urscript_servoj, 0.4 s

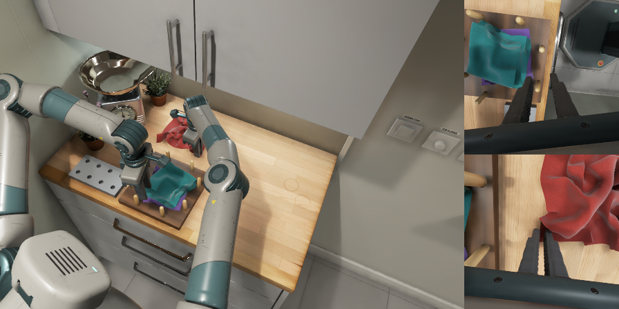R joints 100 -11 -115 41 -64 79 -41, 744 95 13, 3 0 -100, 100 -3 3, 9. L joints 119 34 -95 126 -65 85 14, 439 117 160, 0 0 -100, -96 -26 0, 31. Torso joints 652. Base. Camera 17 -306 1092, 57 20 -79, 41 -91 6
servoj([1.7445, -0.1843, -2.0080, 0.7123, -1.1212, 1.3810, -0.7176]) # right
rq_move(238) # right
servoj([2.0742, 0.5960, -1.6663, 2.1909, -1.1305, 1.4872, 0.2522]) # left
rq_move(193) # left
set_torso([0.652])
set_base([0.000, 0.000, 0.0000])

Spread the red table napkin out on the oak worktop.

servoj([1.7382, -0.2041, -2.0026, 0.6521, -1.1095, 1.4207, -0.7526]) # right
rq_move(241) # right
set_base([0.000, 0.000, 0.0004])
